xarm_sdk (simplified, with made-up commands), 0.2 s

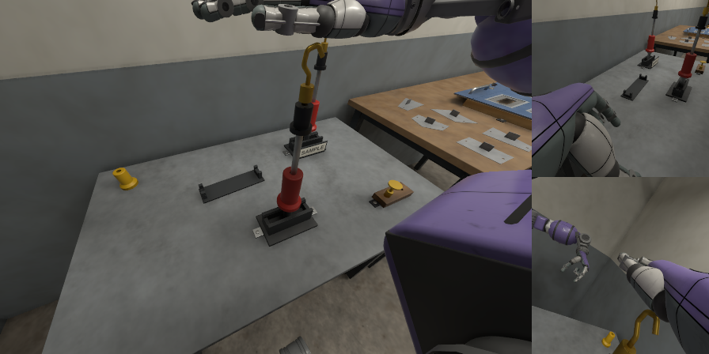R 385 -164 343, 21 50 -84, 36 76 55, 30, tips 55 104 74, 27 143 97, 5 154 102, -18 145 97. L 429 298 200, -39 -42 -82, -70 71 -3, 44, tips 15 -6 124, 15 -87 125, 6 -44 74, -10 -40 66. Base. Camera 189 -39 425, 61 -33 -72, -48 -88 0
right.set_servo_cartesian([385.3, -163.8, 342.8, 146.9, -1.1, 155.5])
right.set_gripper_position(262)
right.move_thumb(55.0, 103.8, 74.4)
right.move_index(26.7, 143.4, 96.8)
right.move_middle(4.7, 153.5, 102.2)
right.move_ring(-17.6, 144.7, 97.2)
left.set_servo_cartesian([429.4, 298.4, 199.9, -178.1, -34.5, -136.4])
left.set_gripper_position(391)
left.move_thumb(15.3, -6.3, 124.4)
left.move_index(15.3, -87.4, 125.5)
left.move_middle(6.1, -43.6, 74.1)
left.move_ring(-10.0, -40.1, 65.6)
base.move(0.0, 0.0, 0.0)

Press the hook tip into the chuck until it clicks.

right.set_servo_cartesian([386.1, -161.3, 325.3, 144.0, -0.3, 159.6])
right.set_gripper_position(261)
right.move_thumb(55.0, 103.9, 74.3)
right.move_index(26.7, 143.4, 96.3)
left.set_servo_cartesian([429.4, 298.4, 199.9, -178.1, -34.6, -136.4])
left.set_gripper_position(392)
left.move_thumb(15.3, -6.1, 124.2)
left.move_index(15.0, -88.0, 125.5)
left.move_middle(6.1, -43.9, 74.3)
left.move_ring(-10.1, -40.8, 65.1)
base.move(-0.1, 0.0, 0.0)
